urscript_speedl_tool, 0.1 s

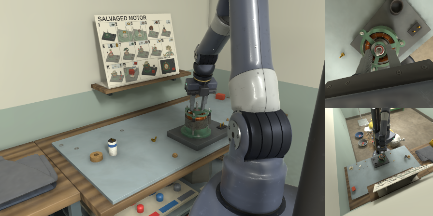R 137 366 992, -6 96 27, 98 1 20, 34. Base. Camera 514, 0 35 94, 100 0 0

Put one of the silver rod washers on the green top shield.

speedl(in_tool([0.018, 0.000, -0.054, 0.00, 0.00, 0.00]), a=5)
rq_move(164)
set_base([0.000, 0.000, 0.00])
